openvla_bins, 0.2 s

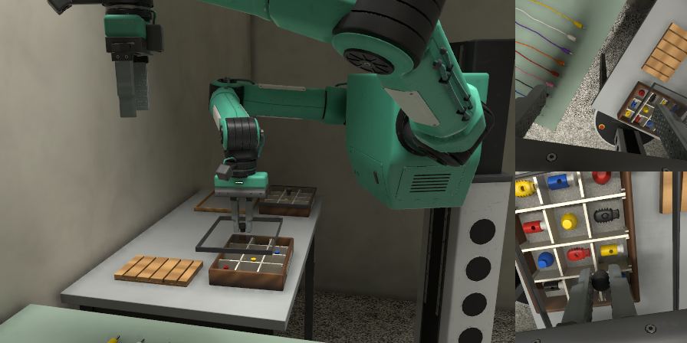R -33 123 963, 2 98 21, -99 -2 16, 17. L -181 -98 636, 1 97 22, -10 -22 97, 110. Camera 419, -1 -97 -22

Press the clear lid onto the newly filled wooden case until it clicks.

141 138 114 127 133 127 0 128 128 128 128 128 128 255
